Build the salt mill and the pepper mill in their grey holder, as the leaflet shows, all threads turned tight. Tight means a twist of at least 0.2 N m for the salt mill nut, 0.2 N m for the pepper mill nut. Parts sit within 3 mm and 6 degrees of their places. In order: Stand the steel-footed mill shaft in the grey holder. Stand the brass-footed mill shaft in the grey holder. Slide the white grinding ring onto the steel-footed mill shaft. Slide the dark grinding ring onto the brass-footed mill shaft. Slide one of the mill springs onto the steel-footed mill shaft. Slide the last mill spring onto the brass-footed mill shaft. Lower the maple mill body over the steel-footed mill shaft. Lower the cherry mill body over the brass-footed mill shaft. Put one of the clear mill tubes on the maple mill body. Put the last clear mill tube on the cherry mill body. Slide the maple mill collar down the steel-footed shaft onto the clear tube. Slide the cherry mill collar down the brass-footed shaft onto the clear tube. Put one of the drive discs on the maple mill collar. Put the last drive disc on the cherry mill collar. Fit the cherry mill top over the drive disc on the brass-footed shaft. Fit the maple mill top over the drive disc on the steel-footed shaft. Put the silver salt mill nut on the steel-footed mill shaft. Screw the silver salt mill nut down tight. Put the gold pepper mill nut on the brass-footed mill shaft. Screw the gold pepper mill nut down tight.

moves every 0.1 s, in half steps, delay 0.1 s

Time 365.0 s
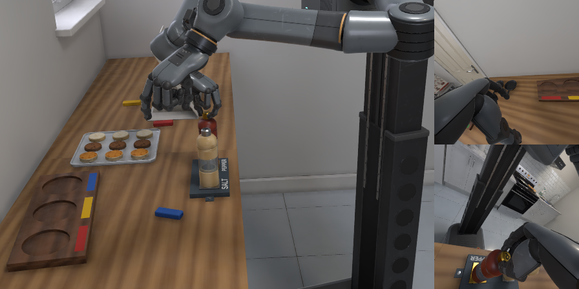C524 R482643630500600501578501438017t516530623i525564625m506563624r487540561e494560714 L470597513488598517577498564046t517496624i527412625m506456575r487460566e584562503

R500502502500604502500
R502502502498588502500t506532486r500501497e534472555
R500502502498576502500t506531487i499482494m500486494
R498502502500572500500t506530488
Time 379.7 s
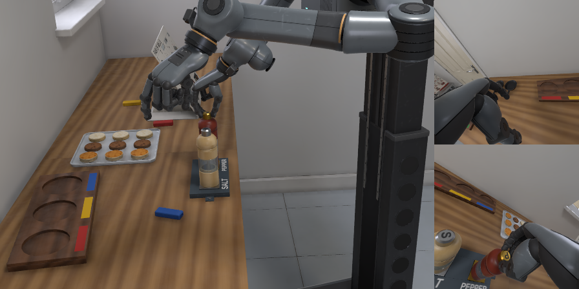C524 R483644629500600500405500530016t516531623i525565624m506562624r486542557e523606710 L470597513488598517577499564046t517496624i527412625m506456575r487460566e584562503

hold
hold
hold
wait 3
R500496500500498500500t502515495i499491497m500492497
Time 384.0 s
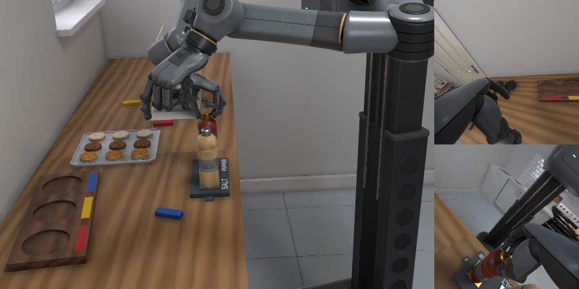C524 R482644629500600500598500519028t517525624i526569625m506569624r487540566e487561695 L470597513488598517577498564046t517496624i527412625m506456575r487460566e584562503

R498500500500504500500t500506500i500495500m500495500
R500500502500506500500i500495500m500495500
R500500502500510500500t500501500i500499500m500495500
R500500500500524500500t501508498i500496499m500497499
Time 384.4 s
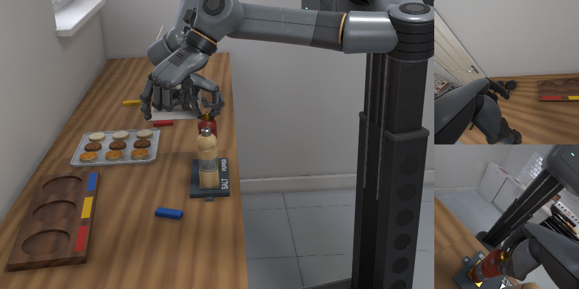C524 R482644629500600500599500514021t516528624i525566625m506564625r487540566e487561696 L470597513488598517577498564046t517496624i527412625m506456575r487460566e584562503

R500500500500544500500t503521493i499490497m500492496r500500498
R500500502500570500500t504531488i499485495m500488494r500500497e514492553
R502500502500594500500i499485495m500488494
R502500502500604500500t504531487i499482494m500486494r500500497
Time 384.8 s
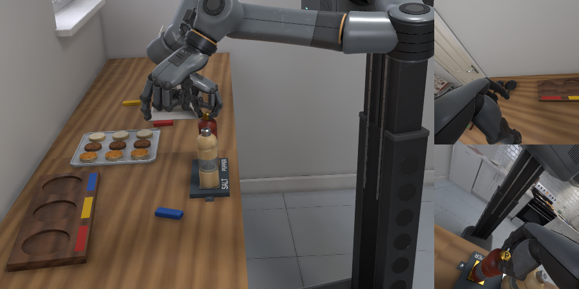C524 R482644629500600501594500465017t516531623i525565625m506563624r487540564e490560707 L469598513488598517577498564046t517496624i527412625m506456575r487460566e584562503

R502500502500606502500t505534485i498481493m500485493r500500497e537478585
R502500502500604502500t505533485
R502502502500600502500t505531487i499483494m500486494r500500497e535464563
R502502502500588502500
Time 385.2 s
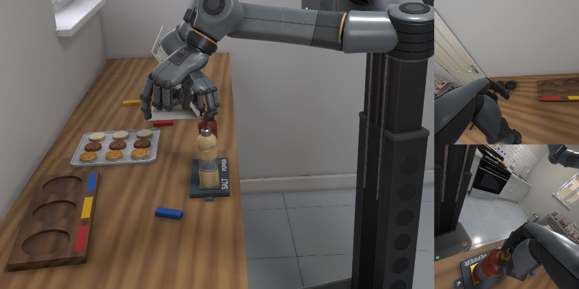C524 R482644630500600501543501410016t516531623i525565624m506563624r487540560e498555722 L470597513488598517577498564046t517496624i527412625m506456575r487460566e584562503

R500502500500574500500t505529488i499484494m500487494r500501497
R500502500498566500500t505528489i499485495m500488495e532514537
R502500500498566502500t505527489r500501498e547550543
R502500500500568502500t505526490r500501499
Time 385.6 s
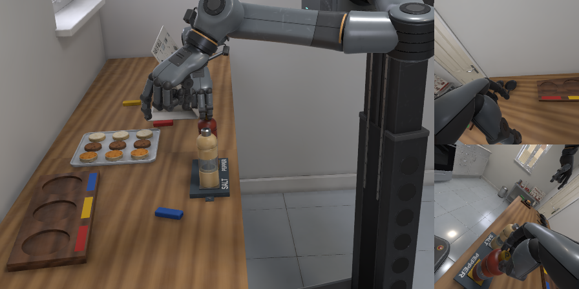C524 R482644630501600500491500400017t516531623i525565624m506563624r487541557e505557731 L470597513488598517577498564046t517496624i527412625m506456575r487460566e584562503

R502502500500578502500i499486496m500489496r500501499
R502502498500592502500
R502500500500604502500
R500500500500610502500t504525490
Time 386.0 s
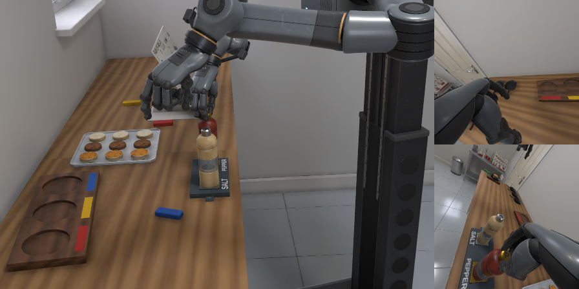C524 R483644629501600500433501426017t516531623i525565625m506563624r486542557e516576734 L470597513488598517577498564046t517496624i527412625m506456575r487460566e584562503

R500500498500610502500t504524491
R500500498502608502500m500490495
R502500500502600502500m500490496
R502500500502586502500e509572417
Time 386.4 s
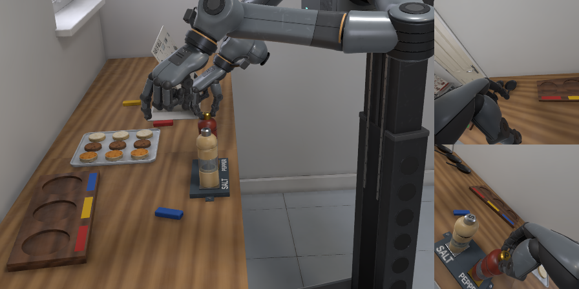C524 R483644629500600499400500494017t517531623i525565625m506563624r486542557e522598721 L470597513488598517577498564046t517496624i527412625m506456575r487460566e584562503

R502498498504568500500
R502498500504546500500
R502498500502528500500
hold
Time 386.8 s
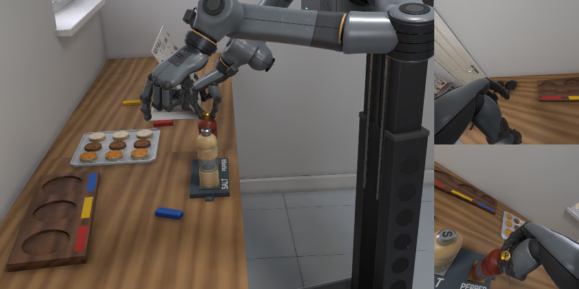C524 R483644629500600500405500531017t517531623i525565625m506563624r486542557e523606710 L469597513488598517577498564046t517496624i527412625m506456575r487460566e584562503

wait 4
R502498500t504523492i499486495
hold
hold
hold
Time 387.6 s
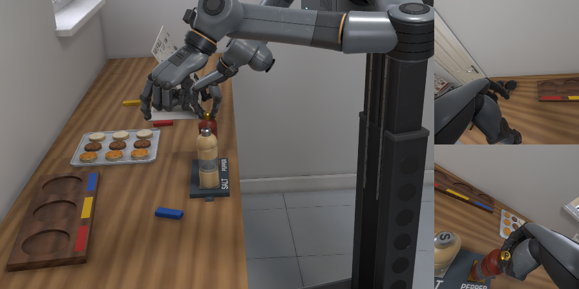C524 R483644629500600500405500532017t517531623i525565625m506563624r486542557e523606709 L470597513488598517577498564046t517496624i527412625m506456575r487460566e584562503

R500498500500498500500t502513496i499493498m500495498
R500498500500492500500t500501500i500500501m500500501
R500498502500476500500t500499500i500501500m500501500
R500498502500458500500t500498500i500501500m500502500e489466545
R500498502500430498500i500501499m500502499
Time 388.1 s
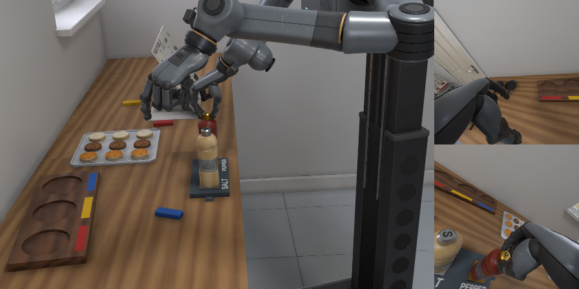C524 R483644629500600501402500520020t517529624i525567625m506564625r486542557e522603714 L470597513488598517577498564046t517496624i527412625m506456575r487460566e584562503

R498500502500406498500t500498500i500502500m500503500
R498500502498394500500t500497500i500503500m500504500e485402588
R500500502498392500500t500496500m500502500
R498500500500392498500i500500499m500501500r500499505
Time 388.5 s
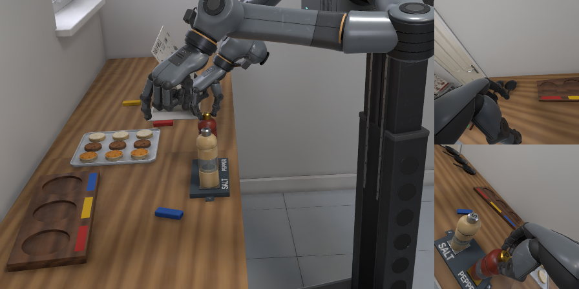C524 R483644629500600501412500453026t517526624i526570625m506568624r486542557e518584731 L470597513488598517577498564046t517496624i527412625m506456575r487460566e584562503

R498502500500392498500i500499500
R498500500498404498500i500499500r500499505
R498498500498416498500r500499505e446404488
R498498500500422496500r500499505
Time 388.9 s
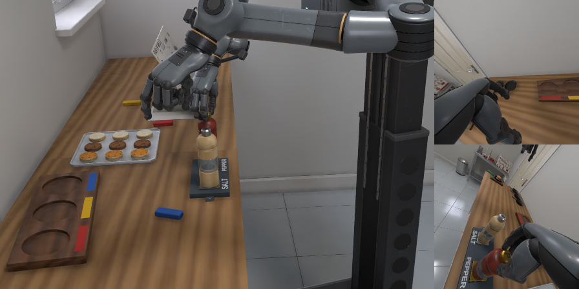C524 R483644629500600501467501406029t517524624i526570625m506568624r487541562e509564733 L470597513488598517577499564046t517496624i527412625m506456575r487460566e584562503

R496500500500426498500e446428462
R496500500500430498500
R500500500500428498500m500501500
R500498498500422498500
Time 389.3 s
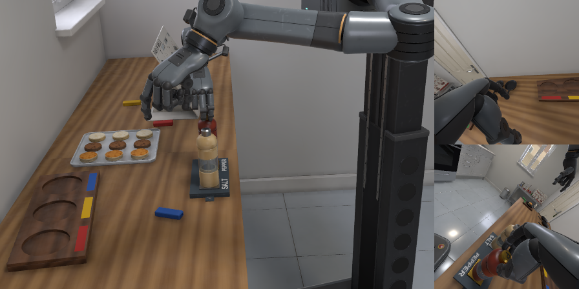C524 R482644630499600500520501402029t517524624i526570625m506568624r487540566e500553725 L470597513488598517577498564046t517496624i527412625m506456575r487460566e584562503

R502496498500416498500
R502496498500406496500
R500498498502396496500
R500500496502392498500e463524414
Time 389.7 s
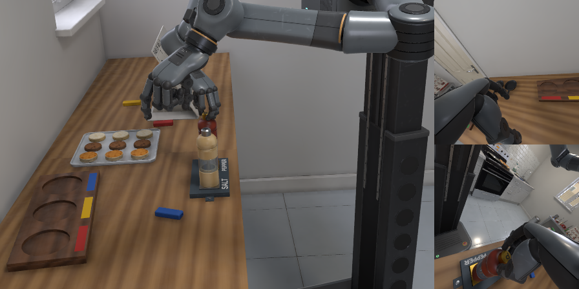C524 R482644630500600499575500434029t517524624i526570625m506569624r487540566e493559713 L470597513488598517577499564046t517496624i527412625m506456575r487460566e584562503

R502500496502396500500
R500498498502408500500e476506426
R500498500502426500500
R502498500502448500500
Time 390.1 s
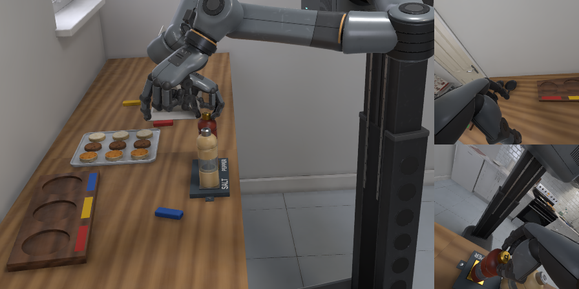C524 R481644629500600499600500500029t517524624i526570625m506569624r487540566e487561698 L470598513488598517577498564046t517496624i527412625m506456575r487460566e584562503

R500500500502468500500
R500500502502484500500
hold
R500500500500500500500
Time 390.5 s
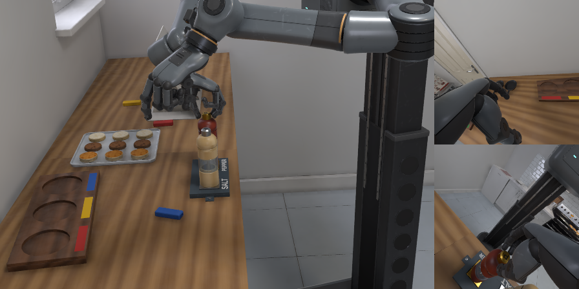C524 R482644629500600500598500521029t517524624i526570625m506569624r487540566e487561694 L470597513488598517577498564046t517496624i527412625m506456575r487460566e584562503

hold
Rt500504500i500496500m500497500
R500500500500502500500t500505500i499494500m500495500
R500502500500504500500t500505500
R500502500500508500500t500504500i500499500m500495500
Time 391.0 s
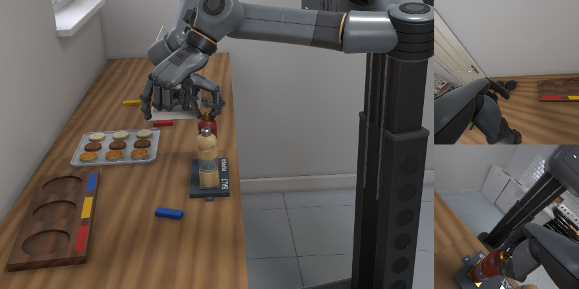C524 R482644629500600500598500520021t517528624i525566625m506565624r487540566e487561694 L470597513488598517577498564046t517496624i527412625m506456575r487460566e584562503

R500500502500512500500t500500499i500498499m500498500
R500500502500526500500t501514496i499491498m500494498r500500499e502494516
R500500500500546500500t503526491i499485496m500489495r500500497
R500500500500574500500
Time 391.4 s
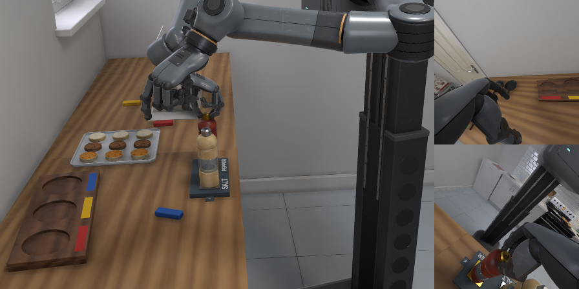C524 R482644629500600500600500499018t516530623i525564625m506563624r487540565e488560699 L470598513488598517577498564046t517496624i527412625m506456575r487460566e584562503

R500500502500594500500t504525491i499485495m500489495r500500497e524490576
R502502504500604502500t504526491m500489495r500500497
R502502502500606502500t505528489i499483494m500487494
R502502502500604500500t505531487i499482494r500500497e536472573
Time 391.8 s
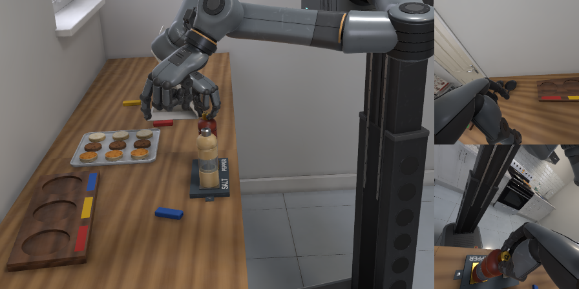C524 R482644629500600501573501431017t516530623i525564625m506563624r487540561e494558715 L470597513488598517577499564046t517496624i527412625m506456575r487460566e584562503

R500504502500600502500
R500502502500588502500t505529488i499483494r500501497
R500502502498572502500t505528489
R500504502498566502500t505526490i499484495m500488495r500501498
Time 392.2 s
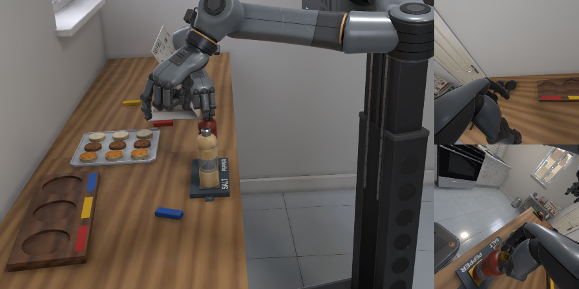C524 R482644629500600501516501401017t516530623i525564625m506563624r487541558e500552726 L470597513488598517577498564046t517496624i527412625m506456575r487460566e584562503

R502502500500566502500i499485495m500489496r500501499e545548543
R502502500500566500500t505525491r500501499
R502502502500574502500t505524491m500490496r500501499
R502502500500588502500t505523492i499486495
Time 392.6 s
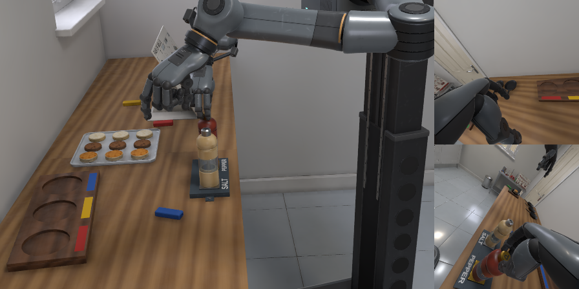C524 R483644629501600500466501406017t516530623i525564625m506563624r486542557e510564734 L470597513488598517577498564046t517496624i527412625m506456575r487460566e584562503

R500502500500600502500
R500502500500606502500t504522492m500491496
R502500500502608502500
R502500500502608502500t504524491m500490496e517604432
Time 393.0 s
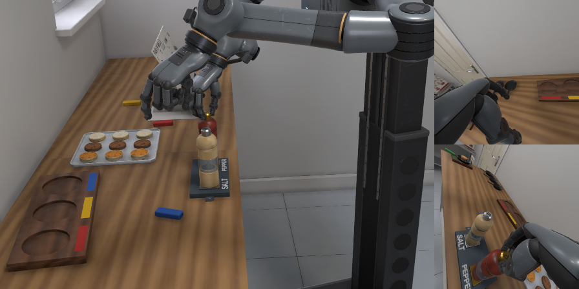C524 R483644629501600500411501455017t517530623i525564625m506563624r486543556e519586730 L470597513488598517577498564046t517496624i527412625m506456575r487460566e584562503

R502500498502602502500t504525491i499484495
R502500498502588502500
R504500500502570500500e508556427
R504500500504548500500
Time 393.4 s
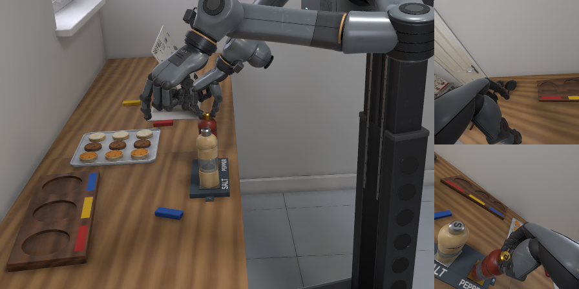C524 R483644629500600499402500518017t517530623i525564625m506563624r486543556e521602714 L470597513488598517577498564046t517496624i527412625m506456575r487460566e584562503

R502500500504528500500
R502500500502514500500
Rt504523492i499485495
Rt503517495i499488497m500493498
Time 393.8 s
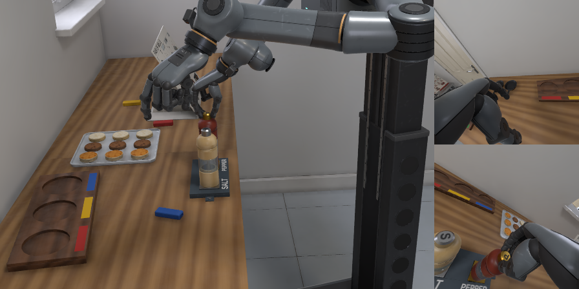C524 R483644629500600500405500531017t517530623i525564625m506563624r486543556e522605710 L470597513488598517577498564046t517496624i527412625m506456575r487460566e584562503

hold
hold
R500500502500496500500t503515496i499490497m500495498
R500500502500490500500t501506499i500496499m500498499
R500502502500476500500t499500500i500501500m500501500
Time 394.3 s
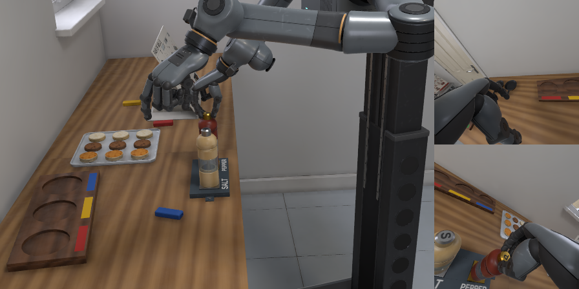C524 R483644629500600500404500528018t517529624i525565625m506563624r486543556e522604711 L470597513488598517577498564046t517496624i527412625m506456575r487460566e584562503

R500502502500458498500t499499500i500501500
R498500502500434498500t500499500i500501500m500502500e487446564
R498500500500416500500t500498500i500501500m500502500
R498500500498406500500t500496500i500504500m500505500r500500501
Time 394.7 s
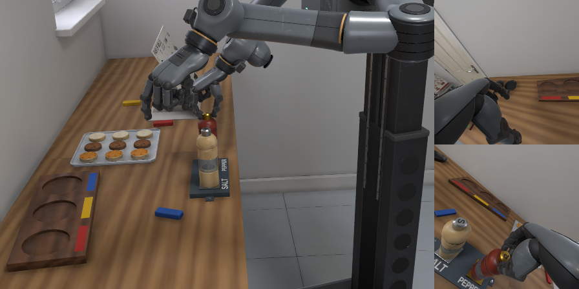C524 R483644629500600501401500483022t517527624i525567626m506565625r486543556e520594723 L470597513488598517577498564046t517496624i527412625m506456575r487460566e584562503

R498500500498402500500i500504499m500504500r500499505e485406566
R498498500500404500500i500502499r500497506
R496498498500404498500i500500499r500498507
R496500498498402498500i500499500r500499505
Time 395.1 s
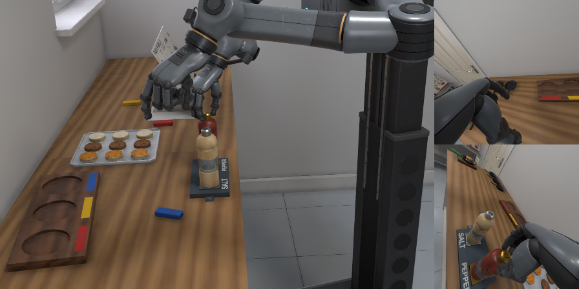C524 R483645629500600501445501417029t517524624i526570625m506569625r487540564e515575734 L470597513488598517577499564046t517496624i527412625m506456575r487460566e584562503

R496498498498404498500r500500504
R496498498498420498500e443410474
R496498498498438498500
R498498498500456500500
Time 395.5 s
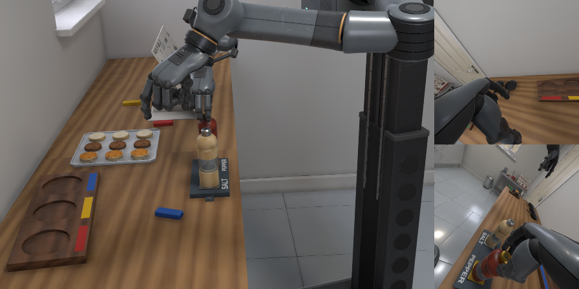C524 R482644629500600500492500400029t517524624i526569625m506569625r487540566e505557730 L470597513488598517577499564046t517496624i527412625m506456575r487460566e584562503

R500498498500472500500
hold
hold
hold
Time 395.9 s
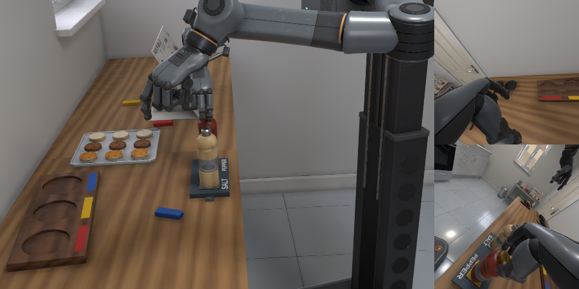C524 R482644629500600500504500400029t517524624i526569625m506569625r487540566e502554728 L470597513488598517577498564046t517496624i527412625m506456575r487460566e584562503

hold
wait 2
R500502500
hold
hold
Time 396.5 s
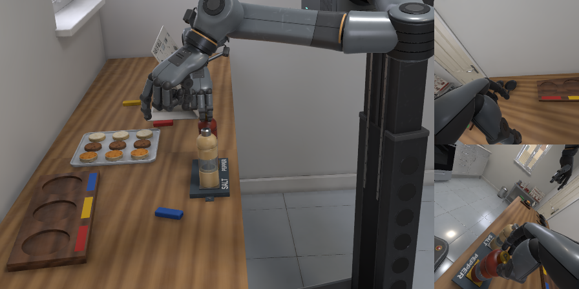C524 R482644629500600500504500400029t517524624i526569625m506569625r487540566e502554728 L470597513488598517577498564046t517496624i527412625m506456575r487460566e584562503

hold
R500498502t500506500i499494500m500495500
R500498504500502500500
R500498504500506500500t500506500i499494500m500495500
